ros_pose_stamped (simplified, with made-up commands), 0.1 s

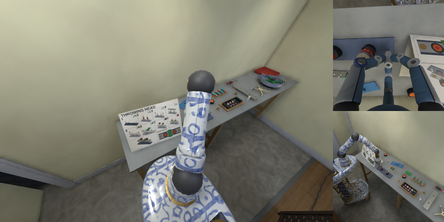R 406 -305 86, -1 0 -100, 54 84 0, 13, tips 0 -15 146, 12 7 146, -12 7 146. Base. Camera 10 113 804, 59 -32 -74, -48 -88 0
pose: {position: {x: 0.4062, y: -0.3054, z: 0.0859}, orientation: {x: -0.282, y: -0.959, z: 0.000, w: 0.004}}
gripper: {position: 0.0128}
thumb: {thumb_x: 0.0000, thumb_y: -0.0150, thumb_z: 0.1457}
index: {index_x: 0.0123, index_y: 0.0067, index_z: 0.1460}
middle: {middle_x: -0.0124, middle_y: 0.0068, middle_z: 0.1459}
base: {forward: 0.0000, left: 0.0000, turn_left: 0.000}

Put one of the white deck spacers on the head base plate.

pose: {position: {x: 0.4063, y: -0.3055, z: 0.0667}, orientation: {x: -0.282, y: -0.959, z: 0.001, w: 0.003}}
gripper: {position: 0.0005}
thumb: {thumb_x: 0.0000, thumb_y: -0.0073, thumb_z: 0.1420}
index: {index_x: 0.0029, index_y: 0.0000, index_z: 0.1409}
middle: {middle_x: -0.0024, middle_y: 0.0011, middle_z: 0.1402}
base: {forward: 0.0000, left: -0.0001, turn_left: 0.000}
